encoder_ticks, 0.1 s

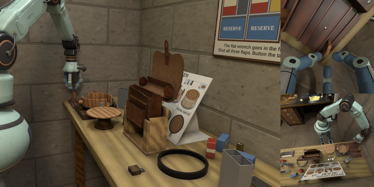R joints -43 42 86 -8 47 -128, 400 391 79, 0 -1 -100, -100 7 0, 26, tips 0 -21 147, 18 10 147, -18 11 147. Torso joints 278. Base. Camera -121 -909 377, 60 77 -23, 79 -61 4
1556,2524,3027,1956,2584,595,26,0,-21,147,18,10,147,-18,11,147,278,0,0,2048

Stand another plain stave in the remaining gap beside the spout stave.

1561,2541,3024,1962,2572,588,17,0,-17,145,13,7,145,-14,9,145,278,0,0,2048
